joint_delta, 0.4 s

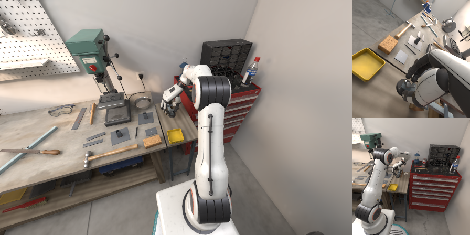R joints 15 32 80 6 98 -146, 635 -30 105, 1 0 -100, -2 100 0, 36, tips 21 37 177, 34 95 178, 9 95 178, -14 57 94, -30 55 85. Torso joints 466. Base. Head -18 45. Camera 19 131 684, 67 -21 -71, -30 -95 0

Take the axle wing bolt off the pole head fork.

R500500500498501501490t500506500i500496501m500495500r500500500l500500500 B500500500 E499500
